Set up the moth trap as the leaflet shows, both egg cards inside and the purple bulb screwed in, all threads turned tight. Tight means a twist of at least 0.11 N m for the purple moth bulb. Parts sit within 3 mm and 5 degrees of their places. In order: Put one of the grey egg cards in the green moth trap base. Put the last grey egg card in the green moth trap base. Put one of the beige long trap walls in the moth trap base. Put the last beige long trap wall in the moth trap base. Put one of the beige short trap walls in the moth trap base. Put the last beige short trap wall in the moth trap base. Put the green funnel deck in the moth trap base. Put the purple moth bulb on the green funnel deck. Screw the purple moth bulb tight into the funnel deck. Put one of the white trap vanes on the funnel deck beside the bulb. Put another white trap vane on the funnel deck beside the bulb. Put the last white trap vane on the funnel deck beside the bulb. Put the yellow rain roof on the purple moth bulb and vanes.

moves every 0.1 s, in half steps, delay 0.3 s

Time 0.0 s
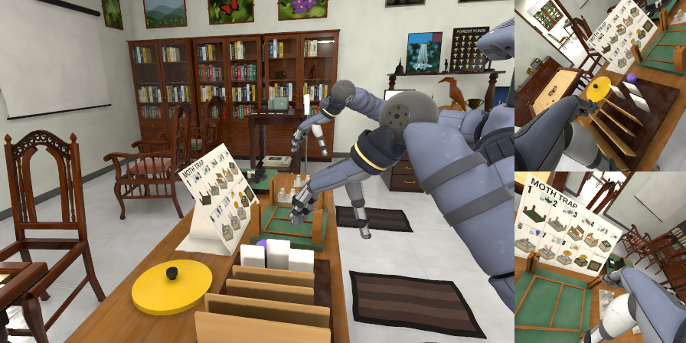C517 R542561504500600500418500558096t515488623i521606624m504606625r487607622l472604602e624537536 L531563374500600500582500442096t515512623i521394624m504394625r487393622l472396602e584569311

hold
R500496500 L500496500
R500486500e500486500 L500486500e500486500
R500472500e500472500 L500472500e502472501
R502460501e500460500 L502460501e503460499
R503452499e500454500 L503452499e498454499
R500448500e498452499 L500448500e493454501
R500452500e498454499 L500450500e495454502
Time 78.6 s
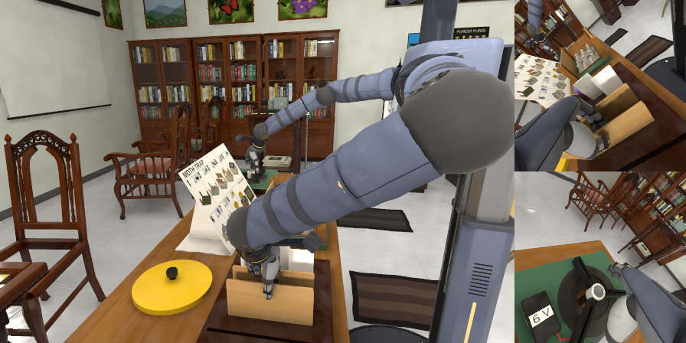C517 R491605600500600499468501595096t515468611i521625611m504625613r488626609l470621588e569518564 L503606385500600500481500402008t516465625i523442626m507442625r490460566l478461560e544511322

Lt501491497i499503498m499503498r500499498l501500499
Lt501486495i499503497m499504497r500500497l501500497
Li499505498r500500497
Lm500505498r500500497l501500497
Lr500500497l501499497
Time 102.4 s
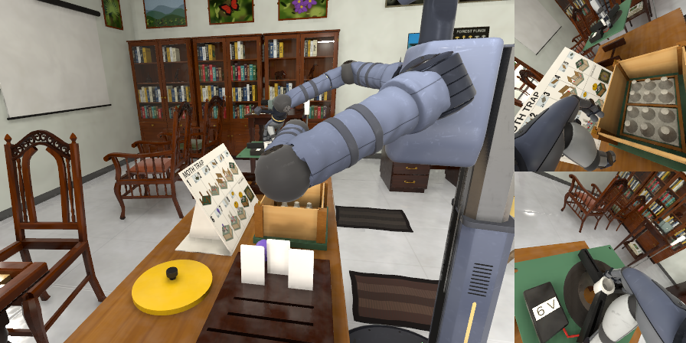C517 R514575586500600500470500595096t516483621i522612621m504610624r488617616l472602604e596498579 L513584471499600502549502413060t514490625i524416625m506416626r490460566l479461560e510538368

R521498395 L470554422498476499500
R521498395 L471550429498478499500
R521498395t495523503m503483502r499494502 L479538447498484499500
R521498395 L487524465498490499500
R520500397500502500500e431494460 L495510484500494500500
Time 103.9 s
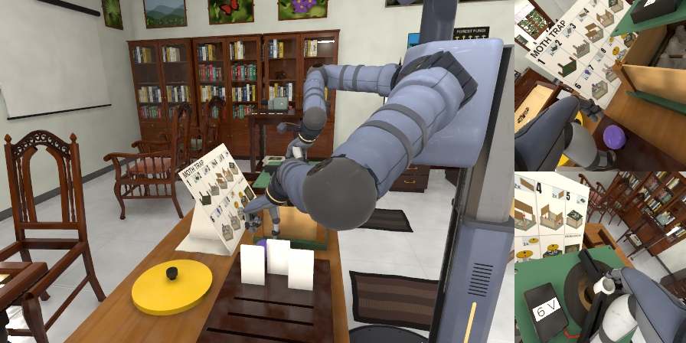C517 R531581506500600500471500596096t515483621i522612621m503610624r488617615l472602604e557501552 L501603439500600500575500434060t514490625i524416625m506416626r490460566l479461560e525537344

R504504477
hold
hold
hold
hold
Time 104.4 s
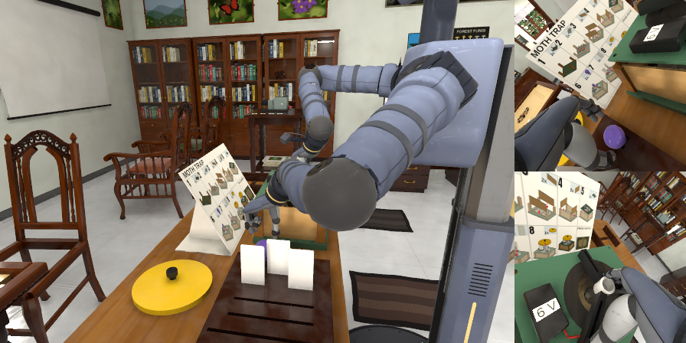C517 R533585492500600500471500596096t515482620i522612621m504610624r488617615l472602604e548502538 L501603439500600500575500434060t514490625i524416625m506416626r490460566l479461560e525537343

R500502500500500504500
R500506500499500511500
Rt496521503i497478505
hold
hold
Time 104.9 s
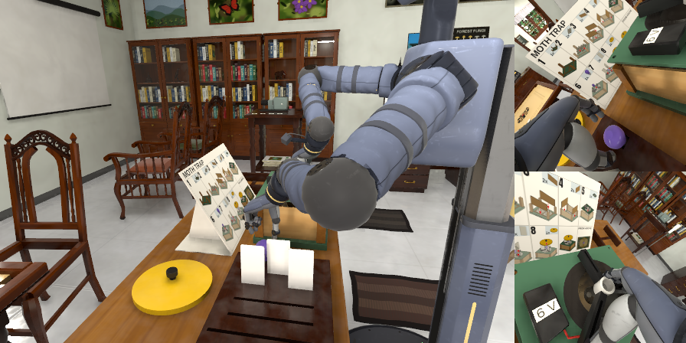C517 R533586492498600499471500596096t514482620i522612621m504610624r488617615l472602604e548502538 L501603439500600500575500434060t514490625i524416625m506416626r490460566l479461560e525537343

R500498500
R500502500502498501500
R502506501t497521503
R502508501
R500508500
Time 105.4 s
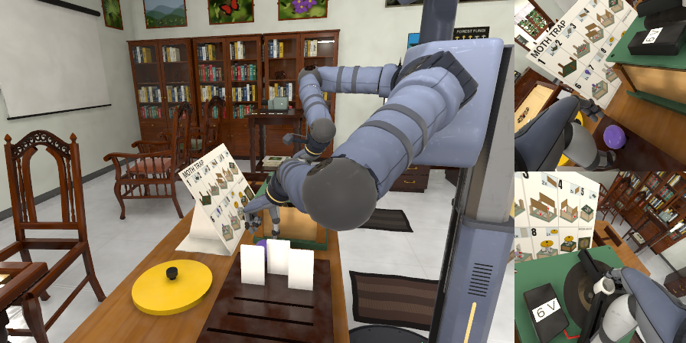C517 R532587492495600499471500596096t514482620i521611621m504610624r488617615l472602604e548503538 L501603439500600500575500434060t514490625i524416625m506416626r490460566l479461560e525537343

R500508500
R502506501
R502506501
R500508500
R500508500
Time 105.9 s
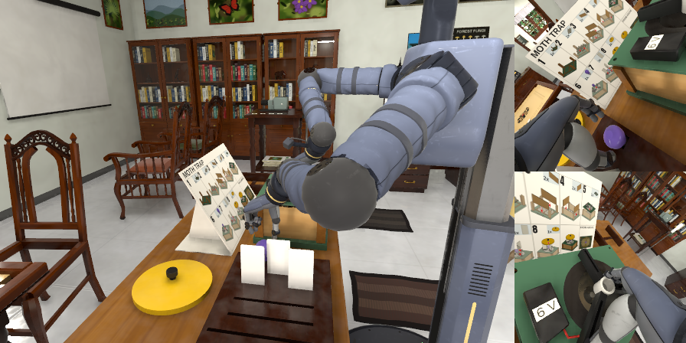C517 R532590492495600499470500595096t515482620i521611621m504610624r488617615l472602604e548505538 L501603439500600500575500434060t514490625i524416625m506416626r490460566l479461560e525537343

R500506500
R501506498
hold
R503504499t498521504i497479506m504481503r498494503
R500498500
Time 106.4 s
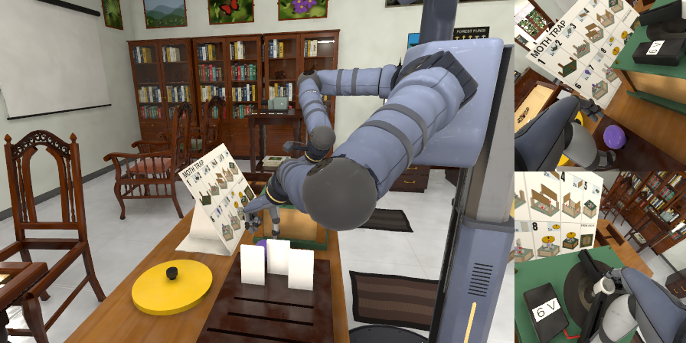C517 R532592493495600499470500595096t515482620i521611621m504610624r488617615l472602604e547506538 L501603439500600500575500434060t514490625i524416625m506416626r490460566l479461560e525537343

hold
R501498498r499493503
hold
hold
hold
R501500498t499511503i498490503m502492501r499497501 L500510500
